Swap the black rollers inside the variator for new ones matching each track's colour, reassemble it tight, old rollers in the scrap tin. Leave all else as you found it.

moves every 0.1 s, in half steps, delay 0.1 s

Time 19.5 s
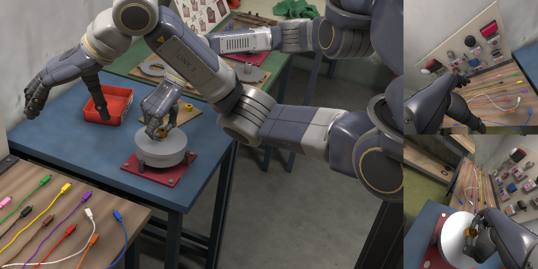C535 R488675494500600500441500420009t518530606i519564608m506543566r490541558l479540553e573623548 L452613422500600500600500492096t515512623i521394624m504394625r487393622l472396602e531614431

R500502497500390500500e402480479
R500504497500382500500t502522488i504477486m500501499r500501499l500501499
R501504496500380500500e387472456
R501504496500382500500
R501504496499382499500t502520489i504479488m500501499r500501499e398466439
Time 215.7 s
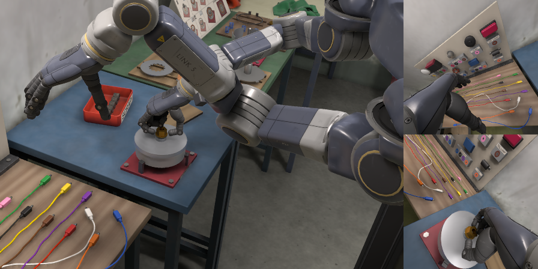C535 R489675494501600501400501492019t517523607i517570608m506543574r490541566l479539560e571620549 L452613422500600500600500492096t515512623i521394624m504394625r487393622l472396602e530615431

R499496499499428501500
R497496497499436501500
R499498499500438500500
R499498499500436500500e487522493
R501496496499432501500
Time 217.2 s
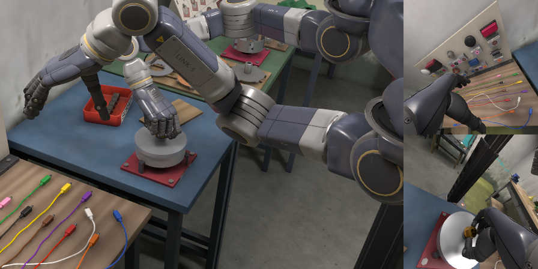C535 R488674493500600500584500445014t517526607i517567608m506544574r490541566l479539560e533607533 L452613422500600500600500492096t515512623i521394624m504394625r487393622l472396602e531615431

R503502500t502520490i504483489r500500497l501500497
R503502500503528500500t503524487i505478486m500500497l501501497e512502511
R503502500503574500500i504478487m500500497r500500497
R503502503501602501500t504525487i503476486m500500497r500500497l500500498e569520558
R501502501500612500500i505477487m500500497l500500498
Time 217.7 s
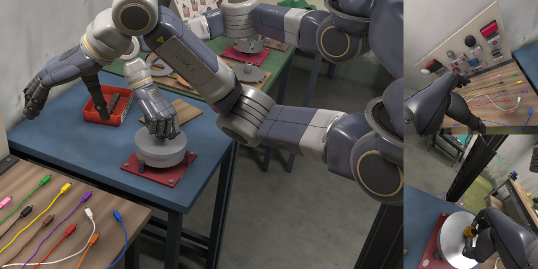C535 R488674493500600500571500429014t517527607i517567607m506544570r490541562l479540556e533607534 L452613422500600500600500492096t515512623i521394624m504394625r487393622l472396602e531615431

R503502500500616500500m500500497r500500497l500500498e596520558
R503502500500618500500
R503502500500616500500m500500497r500501497l500501498e602508544
R503502500499612501500e590492536
R503500500499598501500e566466529
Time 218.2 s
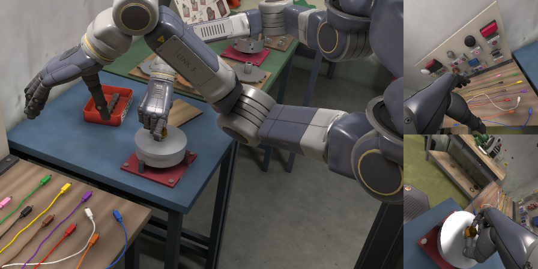C535 R488674494500600501472501404014t517527607i517567608m506544565r490541558l479540553e559611549 L452613422500600500600500492096t515512623i521394624m504394625r487393622l472396602e531615431

R503500500499580501500m500501498r499501498l500501498
R503502500500570500500
R504502498500566500500e516482507
R504502496497564500500e527540498
R504502496497566500500e534586488
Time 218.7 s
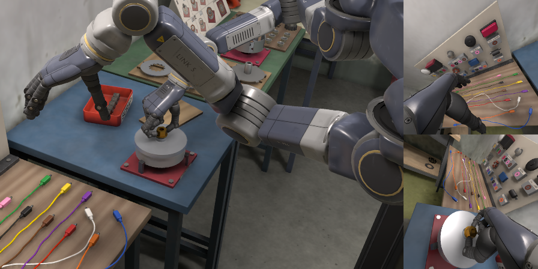C535 R488674494501600501417501445014t517527607i517567608m506545563r490542556l478542551e569602554 L452613422500600500600500492096t515512623i521394624m504394625r487393622l472396602e530615431

R504502496499570501500
R504502496500578500500
R504502496500594500500
R503502497501600501500t502516493i503485493r500501500
R503502497500586503500t500503499i500497499r500501500e448562450
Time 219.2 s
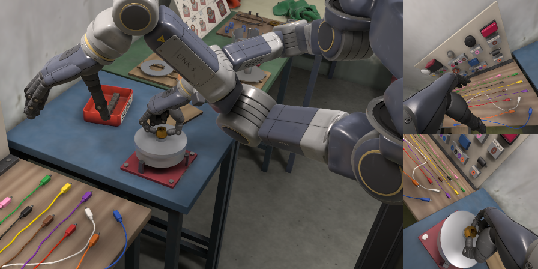C535 R489674494501600500401501516014t517527607i517567608m506545563r490542556l478542551e572625547 L452613422500600500600500492096t515512623i521394624m504394625r487393622l472396602e530615431

R503502497499562501500t500499500i500501500r500499500
R503502497500532500500t500497500i500503500r500499500
Rt500497500
hold
Rm500499505r500499502l500499501
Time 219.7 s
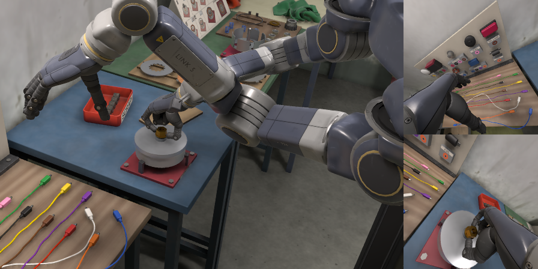C535 R489675494500600500414500551018t516524607i517570608m506545563r490542556l478541551e563634539 L452613422500600500600500492096t515512623i521394624m504394625r487393622l472396602e530615431

Rm500500506r500499506l501498505
R500496497m500500506r500499505l500499504
R498496496t500499499m500500506l501498504
Rm500499505r500500502l500499504
R501498499r500500502l501500504
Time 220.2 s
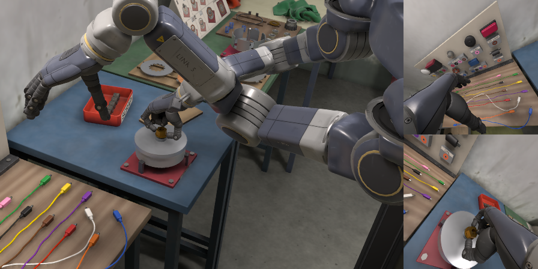C535 R489675494500600500414500551019t516523607i517570608m506544571r490540561l478539556e563634539 L452613422500600500600500492096t515512623i521394624m504394625r487393622l472396602e530615431

Rm500500502r500500502
Rr500500502
R501498499500498500500r500500502l500500501
R500498497500468500500r500500502
R500498497500430500500e549454544
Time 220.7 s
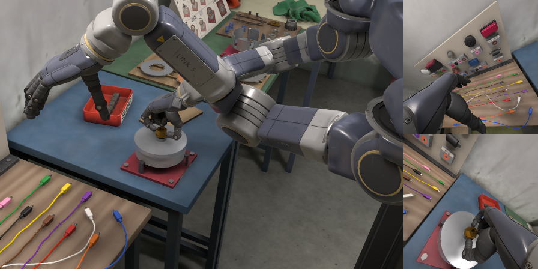C535 R488674494500600500412500548019t516523606i517570608m506544574r490540565l479539559e563634539 L452613422500600500600500492096t515512623i521394624m504394625r487393622l472396602e530615431

R501498499499408501500
R503498500499402501500
R501498499499410501500e515408542
R500498497499422501500
R499498499499430501500
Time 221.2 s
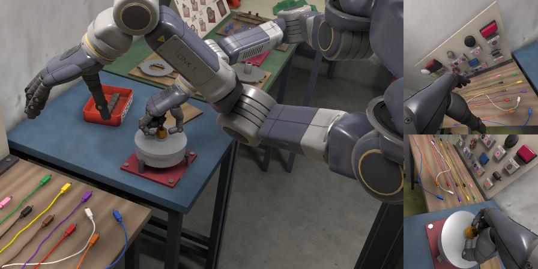C535 R488675494500600501405501468019t516523606i517570608m506544574r490540566l479539560e573616551 L452613422500600500600500492096t515512623i521394624m504394625r487393622l472396602e531615431

R499496499500432500500e482466505
R499496499500432500500
R500496497499432501500e478532488
R501498496499426501500e470550480
R503498494500412500500
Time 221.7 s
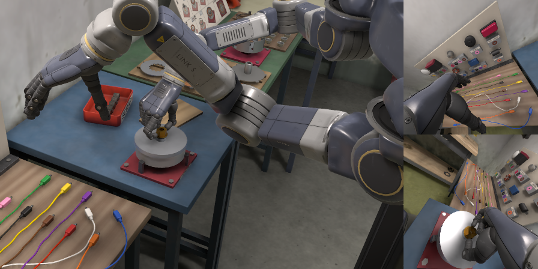C535 R488674494500600501443501418019t516523606i517570608m506544574r490540566l479539560e569610552 L452613422500600500600500492096t515512623i521394624m504394625r487393622l472396602e530615431

R503498494500400500500
R501500496500394500500e403496463
R501500496500392500500
R501498496500392500500e398474448
R504498496500392500500e402462443
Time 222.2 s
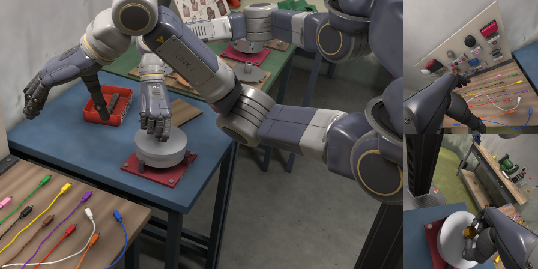C535 R488674493500600500535500406019t516523606i517570608m506544574r490540566l479539560e548613543 L452613422500600500600500492096t515512623i521394624m504394625r487393622l472396602e530615431

R506498497501392501500
R504496498501398501500t501505500i500494500e429476441
R504498498501418499500t501511500i501491500
R503498497501442499500t501507498i501493497m500500499r500500499l500500499
R501500499500470500500t501514494i502487493m500500497r500500497l500500497
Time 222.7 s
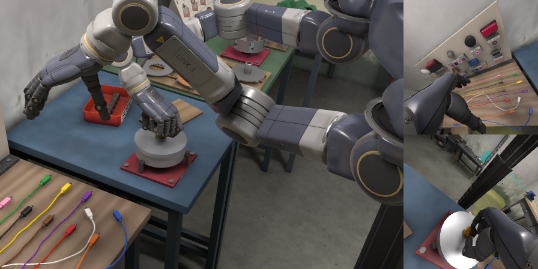C535 R488674493500600500595500468010t517529606i518565608m506544574r490540566l479539560e528606529 L452613422500600500600500492096t515512623i521394624m504394625r487393622l472396602e530615431

R503502500500504500500t502520489i504481487l501500497
R503500500501548501500t502521489i504480487m500500497r500500497e519506521
R500502500501584501500t503523488i505478486m500500497r500500497l501501498
R501502501500602500500i504477486m500500497l501501498e559520554
R501502501500608500500m500500497r500500497l500500498
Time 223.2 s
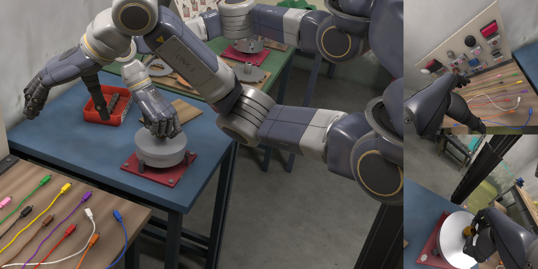C535 R488674493500600501578500438009t518531606i518565607m506544570r490540561l479540556e531607532 L452613422500600500600500492096t515512623i521394624m504394625r487393622l472396602e531615431

R503502500500608500500m500500497l500500498e586524557
R503502500500610500500m500500497r500501497l500500498
R503502500500610500500e599516547
R503502500499608501500m500500497r500501498l500501498
R504502498499600501500e579494530
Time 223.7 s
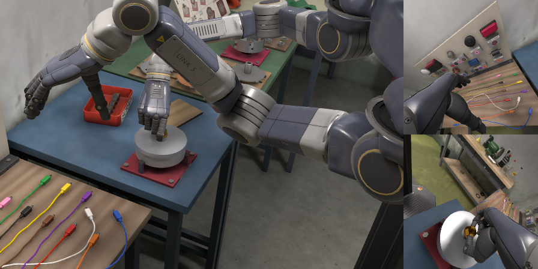C535 R488674494500600501489501401009t518531606i518565608m506544565r490541558l479540553e555612547 L452613422500600500600500492096t515512623i521394624m504394625r487393622l472396602e531615431

R503502497500594500500e559464528
R503502497499584499500m500501499r500501499l500501499e533450520
R503502497497574500500e522464512
R504502496499566501500e520504502
R506502494500566500500t503523487r499501499e529560492
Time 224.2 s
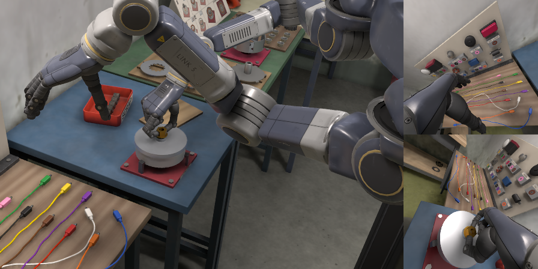C535 R488674494500600501422501438009t518531606i518565608m506545563r490542556l478542551e569604553 L452613422500600500600500492096t515512623i521394624m504394625r487393622l472396602e530615431

R504502493499572499500e528594479
R503502494499576501500
R503502494499584501500
R503502494500598500500t503522488i504478486
R501502493500594500500t501511495i501488495e448574448
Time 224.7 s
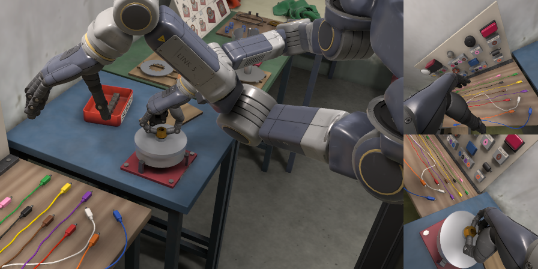C535 R489674494500600500400500505009t518531606i518565608m506545563r490543556l478542551e574624548 L452613422500600500600500492096t515512623i521394624m504394625r487393622l472396602e530615431

R501502493500578500500t500499500i500499500
R501502496500550500500t500498500i500502500
R501502496t500497500i500504500
R501500496500506500500t500496500i500505500
Rt500495501i499506500m500499503r500499502l500499502
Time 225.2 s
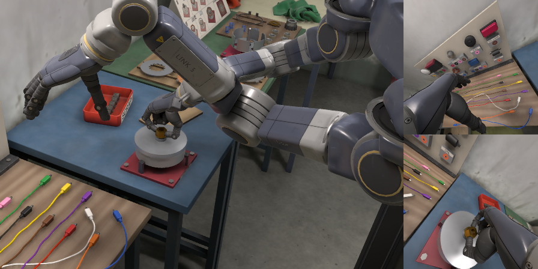C535 R489675494500600500414500551013t517528606i518566607m506545563r490543556l478542551e564636538 L452613422500600500600500492096t515512623i521394624m504394625r487393622l472396602e530615431

Rt500496500i499505500m500499507r500499503l501498503
Rt500498500i499502500m500498507r500498507l501498506
R501498499500472500500m500500506r500499506l500500504e519480521
R501498499500430500500i500499500m500500505l500500503
R501498499499406501500r500500502l500500502e557432556
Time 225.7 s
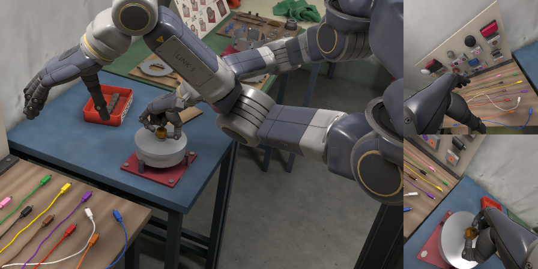C535 R488675494501600500407501537019t517523606i517571607m506543571r490540563l478540557e565635539 L452613422500600500600500492096t515512623i521394624m504394625r487393622l472396602e530615431

R501498499499402501500r500500502
R501498499499408501500r500500502
R499496499499418501500r500500502l501500501
R499496499499426501500
R499496499499430501500
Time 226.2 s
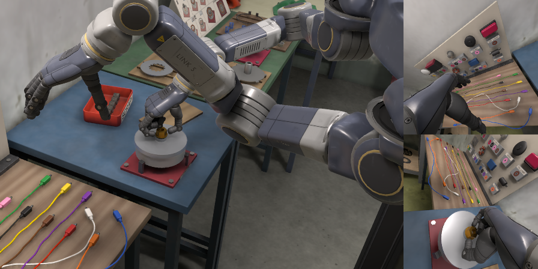C535 R488675494501600501410501456019t517523606i517571607m506543574r490540565l478540559e573614552 L452613422500600500600500492096t515512623i521394624m504394625r487393622l472396602e530615431

R499498499499430501500l500499501
R500498497499428501500e476526488
R501496496499424501500
R501498496500414500500
R501500496500396500500
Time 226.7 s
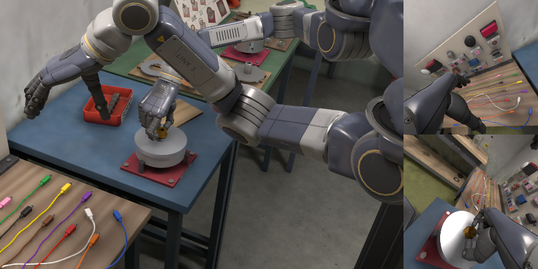C535 R488675494500600500459500409019t517523606i517571607m506543574r490540566l478539560e567613551 L452613422500600500600500492096t515512623i521394624m504394625r487393622l472396602e530615431

R503498494500386500500e396492459
R503498494500384500500
R501498496501382501500e391474441
R504498496501382501500t500501500
R506498497500398500500t501509500i501491501e422476440
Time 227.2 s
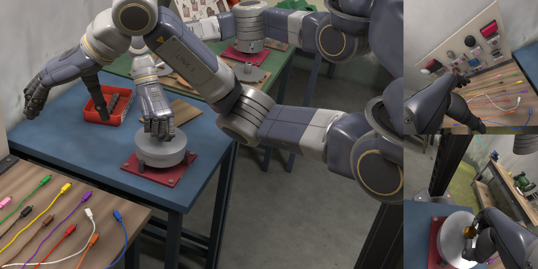C535 R488675493500600500561500421019t517523606i517571607m506543574r490540566l478539560e541611539 L452613422500600500600500492096t515512623i521394624m504394625r487393622l472396602e531615431

R504498498501420499500t500507500i500498500
R503498500503448500500t501510496i502491496m500500498r500500498l501501498
R503500500t500499499i501495498m500501500r501500500l501500500
R503502500500524500500t501508496i502487495m500500498r500500498l500500498
R503500500501570501500t502517492i504481491m500500497r500500497l500500497e538514536
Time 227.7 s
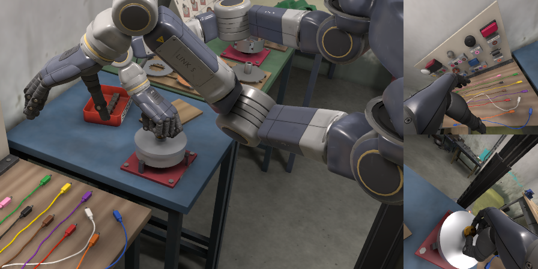C535 R488675493500600500591500459010t517529606i518564607m506544573r490540565l479539559e529607529 L452613422500600500600500492096t515512623i521394624m504394625r487393622l472396602e531615431

R500500503501600501500t502521490i504479488l501500497
R500502503500614500500t503523488i505478487m500500497r500500497l501501497e585524561
R500502503500618500500t503524487i505477486m500500497r500500497
R501502501500618500500m500500497l500500498e605522552
R501502501500616500500i505476486m500500497r500500497l500500498
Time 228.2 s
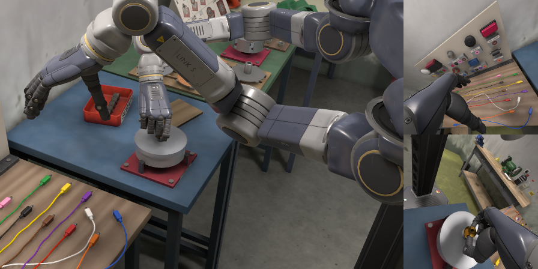C535 R488674493500600501519501402009t517530606i518564607m506544568r490540561l479540555e547613543 L452613422500600500600500492096t515512623i521394624m504394625r487393622l472396602e531615431

R504502501500612500500e594504534
R503502500499604501500m500500497r500501497l500501498
R504502498499592501500
R506504497500582500500e541500509
R506504497499578499500t503523487i505478486m500501499r499501499l500501499e538544492
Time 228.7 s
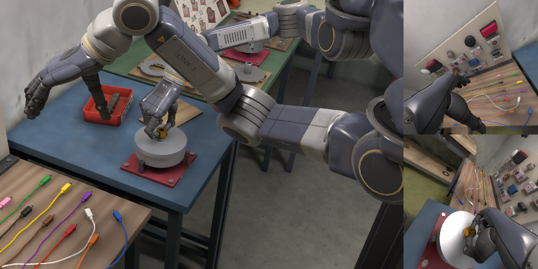C535 R488674494500600501431501428009t518530607i518564608m506544564r490541557l478541552e570613551 L452613422500600500600500492096t515512623i521394624m504394625r487393622l472396602e531615431

R506504497499578499500t502522487e532568481
R504504496500580500500
R506504494500586500500i505478487m500501499r500502499
R506504494500596500500
R503502494500598500500t502515493i503485492r500501500
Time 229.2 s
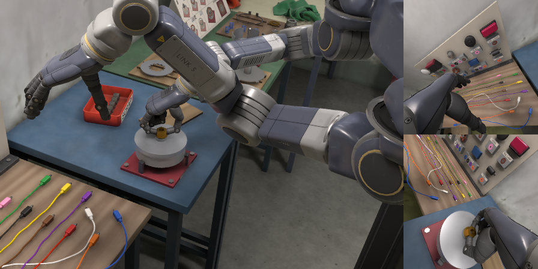C535 R488674494500600500400500496010t517530607i518563608m506545563r490543556l478542551e576627546 L452613422500600500600500492096t515512623i521394624m504394625r487393622l472396602e530615431

R503502494500586500500t501504499i501496499m500499501r500499500e448558448
R503502494500564500500t500499500i500501500
R503502494500534500500t500497500i500502500r500499500
Rt500495501i499504500
Rt500494500i499506500m500500501r500499501l500500501
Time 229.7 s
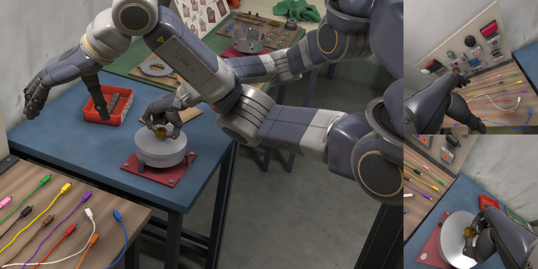C535 R489675494500600500414500551012t517528607i518565607m506544563r490542556l478542551e566641535 L452613422500600500600500492096t515512623i521394624m504394625r487393622l472396602e530615431

Rt500494501i499507500m500499505r500500504l500499504
Rt499497499i499506500m500499507r500499503l500499503
R500498497500488500500t500500499i500501500m500499507r500499507l501498505
R500498497500450500500m500500506r500499505l500500503e533470534
R499498499499414501500t500501500l500500503
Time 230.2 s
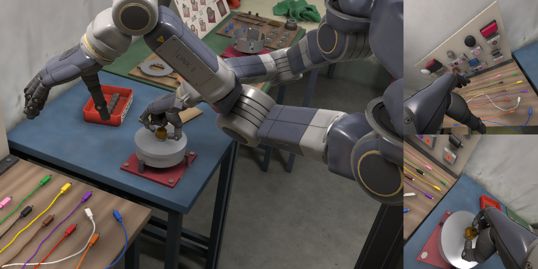C535 R488675493501600500410501543020t517522606i517572607m506543571r490540562l478540556e567640535 L452613422500600500600500492096t515512623i521394624m504394625r487393622l472396602e530615431

R501498499499402501500r500500502l500500502e548428560
R503498500499404501500r500500502
R501496499499410501500
R499496499499418501500l501500501
R497496497499422501500
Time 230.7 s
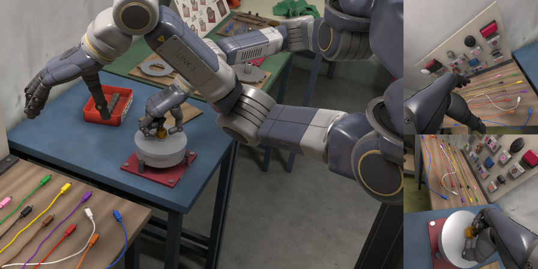C535 R489675494501600501409501459019t517523607i517571608m506543574r490540566l478540558e575622549 L452613422500600500600500492096t515512623i521394624m504394625r487393622l472396602e530615431

R497496497499424501500
R500496497499422501500l500499501
R501496496499418501500
R501498496499406501500
R501500496500394500500e407496470
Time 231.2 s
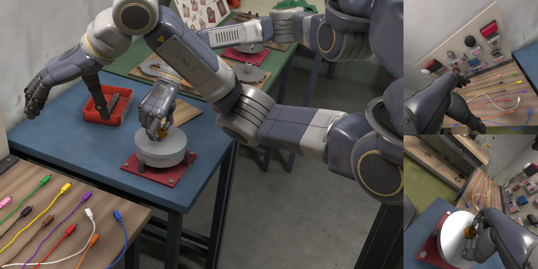C535 R488675494500600501461501408019t517523607i517571608m506543574r490540566l479539560e567616550 L452613422500600500600500492096t515512623i521394624m504394625r487393622l472396602e530615431

R501498493500386500500
R501496493500384500500e388476449
R504498496500384500500
R504498498501388501500t500503500i500497500e406470439
R504498498501406501500t501512500i501489500
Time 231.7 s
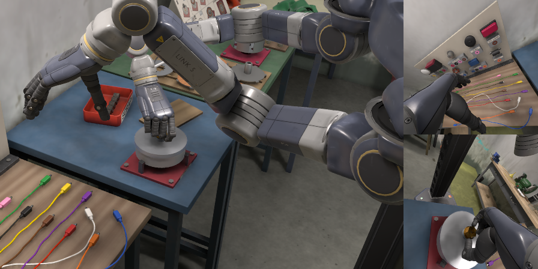C535 R488675493500600500562500422019t517523607i517571608m506543574r490540566l478539560e541613538 L451613422500600500600500492096t515512623i521394624m504394625r487393622l472396602e530615431

R504498498500428500500t501505498i501495498r500500499l500500499
R504500498500458500500t500499500i500499500r500500501l501500500
R503502500503490500500t500501498i501494497r500500499l500500499
R501502499503538500500t501512495i503485494m500500497r500500497l501501498e516504515
R500500500500580500500t502521489i504478487r500500497l501500497
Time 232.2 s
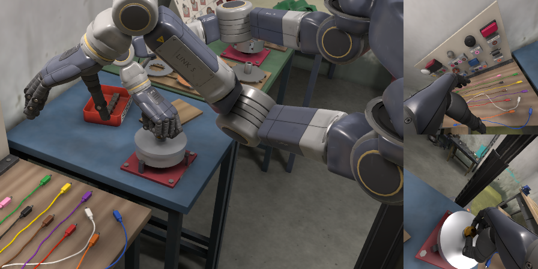C535 R488675493500600500588500453010t517529606i518564607m506543574r490540565l479539559e530609530 L452613422500600500600500492096t515512623i521394624m504394625r487393622l472396602e531615431

R500500503500604500500t502521489i504479487m500500497r500500497l501501497e572524555
R500500503500614500500t503523488i504477486m500500497r500500497
R502500504500618500500m500500497l500500498e602526555
R503500503500618500500m500500497r500500497l500500498
R501500501500614500500t503523487i505476485m500500497l500500498e601514538
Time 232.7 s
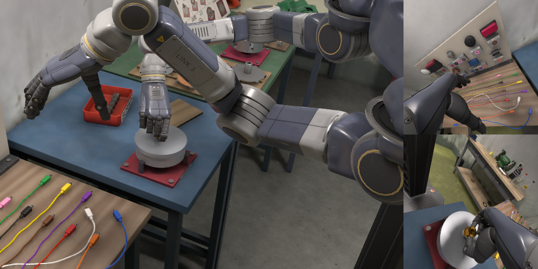C535 R488675493500600500509500400009t518530606i518564608m507543568r490540561l479540555e550615544 L452613422500600500600500492096t515512623i521394624m504394625r487393622l472396602e531615431

R503502500500608500500m500500497r500501497l500501498
R503500500499600501500
R504502498499588501500t502522488i504477486m500501497r500501498l500501498
R506502497500582500500e542524499
R507502496500582500500e538562481
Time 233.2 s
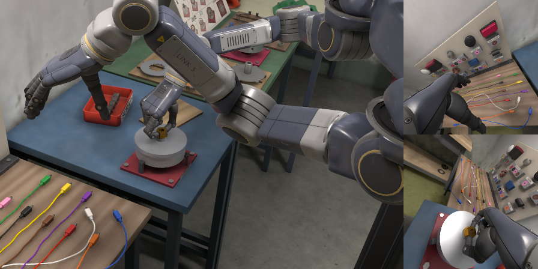C535 R488675494500600501426501433009t518530607i519563608m507544564r490541557l478541552e571616551 L452613422500600500600500492096t515512623i521394624m504394625r487393622l472396602e530615431

R507502496500582500500t502521488i503478486m500501499r499501499l500501499e526576470
R506502494500584500500
R506502494499596499500i503479487r499501499
R504502493499604501500t502517491i502482490
R504502493499592501500t501507497i501493497
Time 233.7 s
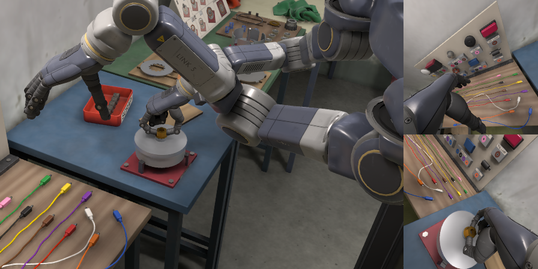C535 R488675494501600500400501509010t517530607i519563608m507545563r490542556l478542551e576634543 L452613422500600500600500492096t515512623i521394624m504394625r487393622l472396602e530615431

R503502494500572500500t500499500i501500500e451538453
R503502494500544500500t500498500i501502500
Rt500496501i500503500
R501500496t500495501i500505500
Rt500494500i499507500m500499505r500500503l501498503
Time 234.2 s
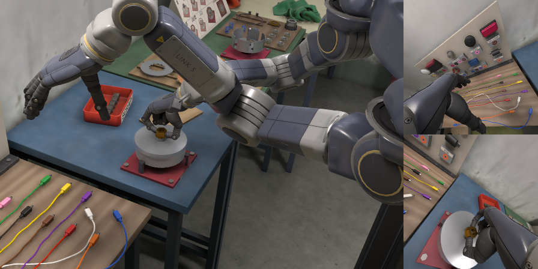C535 R489675494500600500414500551013t517527607i519565607m507545563r490542556l478542551e568644532 L452613422500600500600500492096t515512623i521394624m504394625r487393622l472396602e530615431

Rt500494500i498506500m500499506r500499504l500499503
R501498499500496500500t500498499i498502500m500500506r501498508l500499503
R501498499500460500500m500500506l501499505
R500498497500420500500t500501500m500500505e550454552
R501498499500402500500t500501500m500499504r500500502l501499504
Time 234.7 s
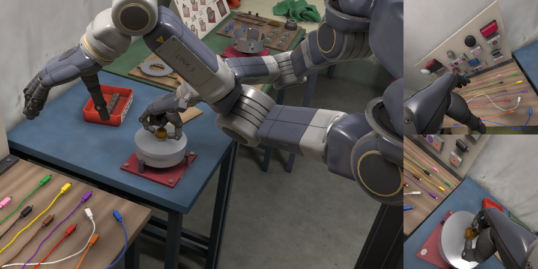C535 R488675493501600500405500532020t517522606i517571608m507544571r490540564l479540556e570642535 L452613422500600500600500492096t515512623i521394624m504394625r487393622l472396602e530615431

R503498500499400501500l500500502
R500498500499406501500r500500501
R499496499499414501500l500500501
R497496497499418501500
R497496497499418501500
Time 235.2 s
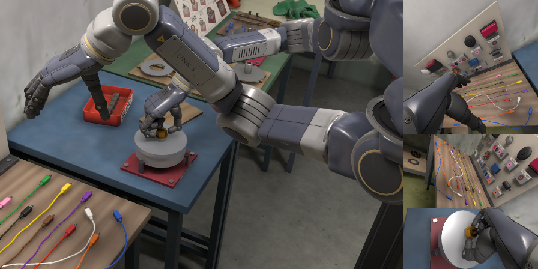C535 R488675494501600501415501448019t517523606i517571608m507543574r491540566l479539559e576623549 L452613422500600500600500492096t515512623i521394624m504394625r487393622l472396602e530615431

R500496497497414500500
R501496496497410500500
R500496494499402501500
R501498496500390500500e403488471
R503498494500384500500
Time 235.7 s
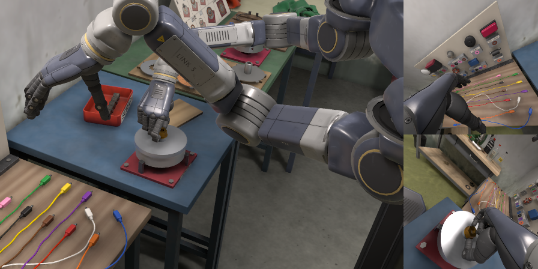C535 R488675494500600500484500401019t517523606i517571608m507543574r491540566l479539560e563619547 L452613422500600500600500492096t515512623i521394624m504394625r487393622l472396602e530615431

R503498494499382501500e390470451
R503498494500382500500
R503498497501384501500t500503500i500497500e403468436
R504498498501402501500t501512500i501489500
R504498498500428500500t501505499i501495499l500500499
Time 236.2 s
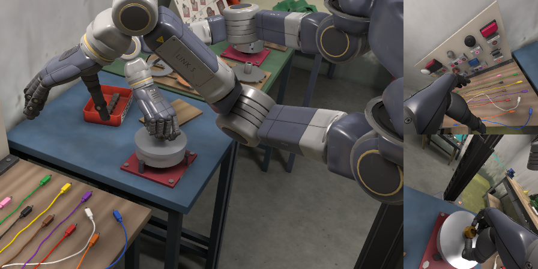C535 R488675493500600500580500440016t517525606i517569608m507543574r491540566l479539560e535612534 L452613422500600500600500492096t515512623i521394624m504394625r487393622l472396602e531615431

R504500498501460499500t500499500i500498500l500499500
R503502500503490500500t500500498i501494497l500500499
R500502500501536501500t501511495i503485493m500500497r499501498l500500498e516504515
R500500500500582500500t502521490i504479487r500500497l501500497
R499500501500608500500t502521490i504478487m500500497l501501497e569524555
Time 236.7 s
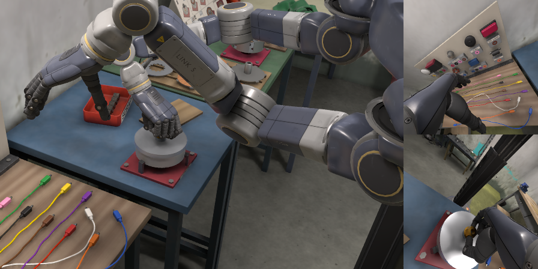C535 R488675493500600500584500445009t517529606i519564607m507543572r490540565l479539558e531610530 L452613422500600500600500492096t515512623i521394624m504394625r487393622l472396602e531615432

R500500503500616500500t503523488i504476485m500500497r500500497
R503500503501618501500m500500497r500500497l500500498e603532557
R501500501500620500500m500500497l500500498
R501500501500618500500m500500497r500500497l500500498e607522538
R503502500500616500500
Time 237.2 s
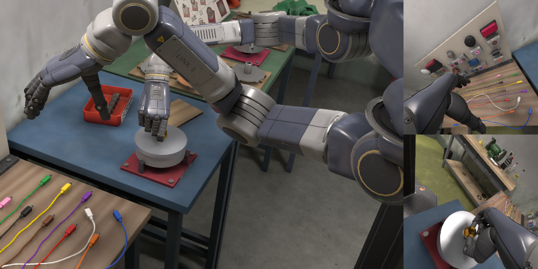C535 R488675493500600501491501400009t518530606i518564608m507543568r490540560l479540554e555618545 L452613422500600500600500492096t515512623i521394624m504394625r487393622l472396602e531615431

R503500500499606501500t502522488i505477485m500500497r500501497l500501498e580498523
R504500498499594501500e561506511
R506502497499590501500e555552486
R506502497499588501500t502521488i505478486m500501498r499501499l500501499e544578468
R504502496500588500500l500501499
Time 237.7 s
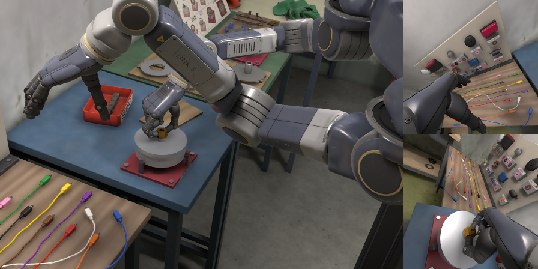C535 R488675494500600501415501447009t518530606i518564608m507543564r491541557l479541552e575623549 L452613422500600500600500492096t515512623i521394624m504394625r487393622l472396602e530615431

R504502496500594500500t502520489m500501499r499501499
R504500496499604501500r500501499
R503500494499604501500t501513494i503486493
R503500494499588501500t500502499i500497499r500500501
R503500494500562500500t500499500i500501500r500499501e456530459
